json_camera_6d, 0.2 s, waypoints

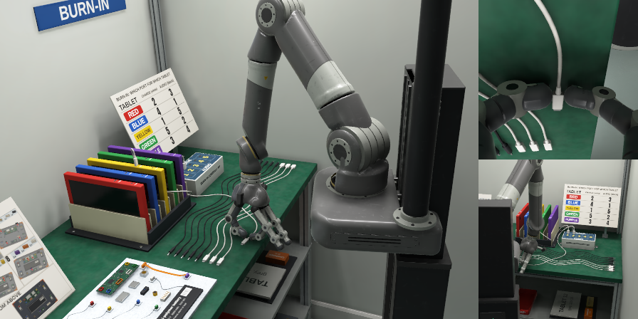R 27 238 1521, -4 98 19, 85 14 -52, 11, tips 0 -18 158, 30 120 161, 0 16 160, -30 125 157. Base. Camera 854, -6 -91 -41
{"arm": {"position": [0.027, 0.238, 1.521], "rotation": [0.533, -0.143, 0.834, 0.845, 0.136, -0.517], "gripper": 0.011, "thumb": [0.000, -0.018, 0.158], "index": [0.030, 0.120, 0.161], "middle": [0.000, 0.016, 0.160], "ring": [-0.030, 0.125, 0.157]}, "base": [0.000, 0.000, 0.000]}

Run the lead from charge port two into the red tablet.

{"arm": {"position": [0.027, 0.239, 1.521], "rotation": [0.533, -0.143, 0.834, 0.845, 0.136, -0.517], "gripper": 0.009, "thumb": [0.000, -0.015, 0.158], "index": [0.030, 0.125, 0.157], "middle": [0.000, 0.014, 0.160], "ring": [-0.030, 0.124, 0.157]}, "base": [0.000, 0.000, 0.000]}
